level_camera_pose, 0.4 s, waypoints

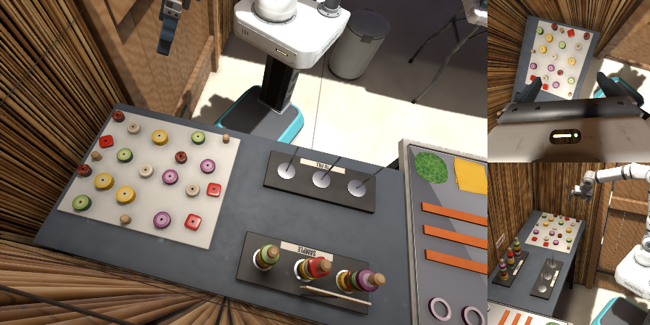R -131 330 444, -38 90 -20, -15 15 98, 110. Camera 665, 6 89 45, 100 -6 0
R467583361462590480485515598110

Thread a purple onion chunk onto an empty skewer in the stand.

R485580340462586466438504579110
